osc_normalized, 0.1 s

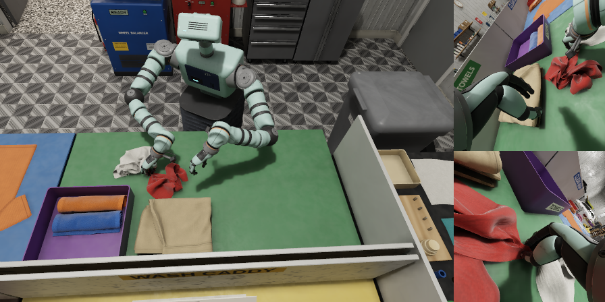R 635 -24 811, 4 -2 -100, 84 -53 4, 1, tips 13 34 103, 18 46 104, 4 49 104. L 597 221 972, 0 0 -100, -89 46 1, 30, tips 13 -18 104, 18 -61 105, 4 -61 105. Base. Camera 1120 531 1953, -54 -20 -81, -41 91 5

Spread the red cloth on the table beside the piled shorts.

[0.000, -0.001, 0.014, 0.000, 0.000, 0.000, 0.99, 0.000, 0.000, 0.000, 0.000, 0.000, 0.000, 0.000, 0.000, 0.000, 0.000, 0.000, 0.000, 0.000, 0.000, 0.000, 0.25, 0.000, 0.000, 0.000, 0.000, 0.000, 0.000, 0.000, 0.000, 0.000, 0.000, 0.000, 0.000]
